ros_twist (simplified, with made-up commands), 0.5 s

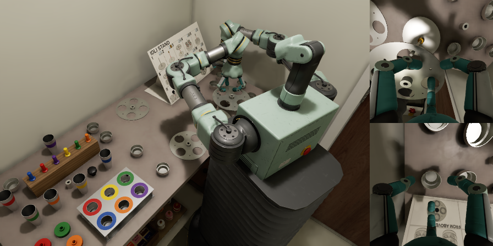R 654 -296 79, 0 0 -100, 0 100 0, 74, tips 0 -45 146, 39 23 147, -39 22 147. L 399 -116 176, 0 1 -100, 90 -44 0, 39, tips 0 27 133, 24 -14 133, -23 -14 133. Base. Camera -311 625 969, 57 -40 -72, -54 -84 4

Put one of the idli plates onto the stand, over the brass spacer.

right_twist: {linear: {x: 0.000, y: 0.000, z: 0.000}, angular: {x: 0.00, y: 0.00, z: 0.00}}
right_gripper: {position: 0.074}
right_thumb: {thumb_x: 0.000, thumb_y: 0.000, thumb_z: 0.000}
right_index: {index_x: 0.000, index_y: 0.000, index_z: 0.000}
right_middle: {middle_x: 0.000, middle_y: 0.000, middle_z: 0.000}
left_twist: {linear: {x: 0.076, y: 0.027, z: -0.009}, angular: {x: -0.02, y: 0.02, z: 0.00}}
left_gripper: {position: 0.024}
left_thumb: {thumb_x: 0.000, thumb_y: 0.000, thumb_z: 0.000}
left_index: {index_x: 0.000, index_y: 0.000, index_z: 0.000}
left_middle: {middle_x: 0.000, middle_y: 0.000, middle_z: 0.000}
cmd_vel: {linear: {x: 0.000, y: 0.000}, angular: {z: 0.000}}
